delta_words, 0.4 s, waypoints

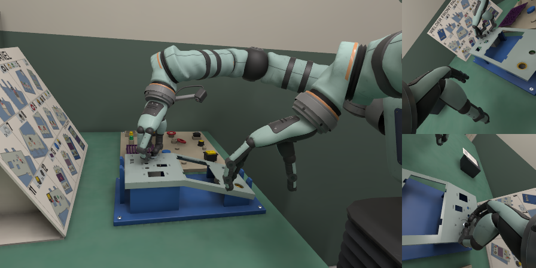R -87 231 566, -1 100 1, -35 1 -93, 9, tips 14 24 90, 15 54 92, 5 36 58. L 104 197 408, -4 100 0, 100 4 6, 81, tips 13 10 103, 17 -88 105, 3 -88 105. Base. Camera 294, 2 29 96, 100 -7 0

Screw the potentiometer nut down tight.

R right 1 down 1 near 2 tipnear 1 ccw 17 open 1t500500500i500499500m500501504 L near 1 tipaway 0t500501500i500500500m500500500 B500500500
